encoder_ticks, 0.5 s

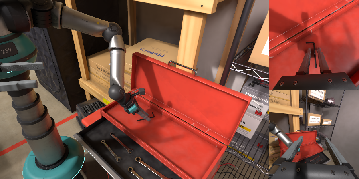R joints 15 14 -1 140 -114 71 -17, 383 -9 1144, 53 84 -7, 85 -53 2, 80. L joints 63 52 -112 88 -150 67 129, 419 387 735, 32 53 -79, 86 -51 0, 22. Torso joints 258. Camera 828 -111 1376, -57 57 -59, 72 70 -1
2219,2205,2039,3639,749,2853,1852,80,2770,2636,778,3049,344,2805,3515,22,258

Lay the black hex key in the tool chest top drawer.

2219,2205,2039,3639,749,2853,1852,80,2770,2636,778,3049,345,2806,3515,0,258
